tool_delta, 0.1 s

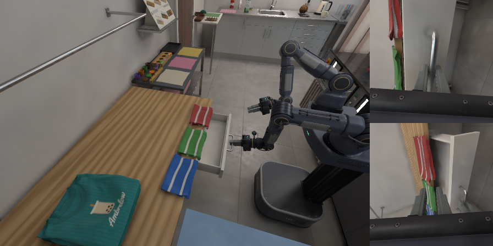R 445 740 900, -93 37 3, 36 93 -11, 18. L 322 903 743, -91 31 27, 29 95 -8, 12. Base. Camera 1650, 0 69 72, 100 0 0

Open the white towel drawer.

R500501500 L499507481500500501496 B500500500
